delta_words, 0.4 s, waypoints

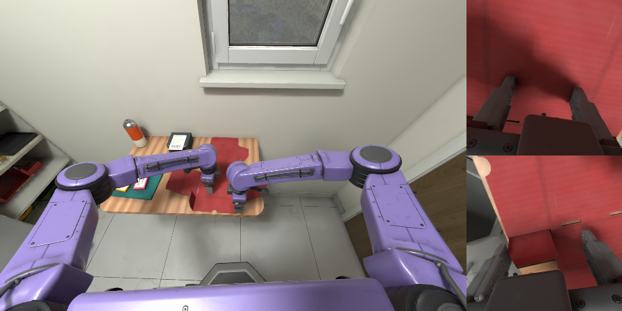R 25 631 291, 1 100 9, 7 -9 99, 94. L -102 662 381, 0 100 0, -7 0 -100, 74. Base. Camera 676, 0 77 64, 100 0 0

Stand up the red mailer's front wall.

R right 1 up 35 away 38 tipaway 7 tipright 1 close 1 L left 1 down 12 tipaway 0 open 1 B500500500
